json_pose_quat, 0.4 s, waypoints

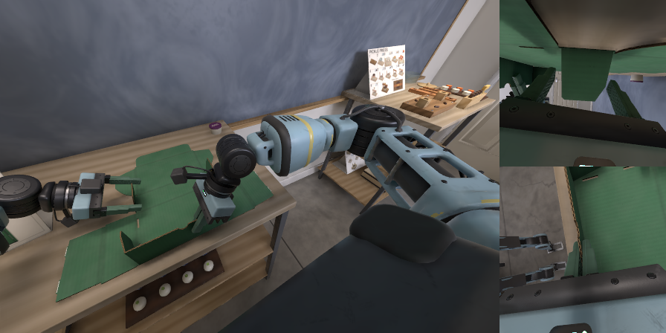R 425 -29 49, 0 56 -83, 100 0 0, 3. L 612 94 45, -3 -88 -48, 99 -10 13, 85. Base. Camera 186 -41 431, 64 -37 -68, -50 -87 0
{"right": {"position": [0.425, -0.029, 0.049], "rotation": [0.207, -0.677, -0.675, -0.207], "gripper": 0.003}, "left": {"position": [0.612, 0.094, 0.045], "rotation": [0.381, 0.662, 0.551, -0.337], "gripper": 0.085}, "base": [0.000, 0.000, 0.000]}

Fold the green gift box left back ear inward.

{"right": {"rotation": [0.207, -0.677, -0.676, -0.203], "gripper": 0.000}, "left": {"position": [0.612, 0.107, 0.044], "rotation": [0.426, 0.568, 0.565, -0.419], "gripper": 0.108}}
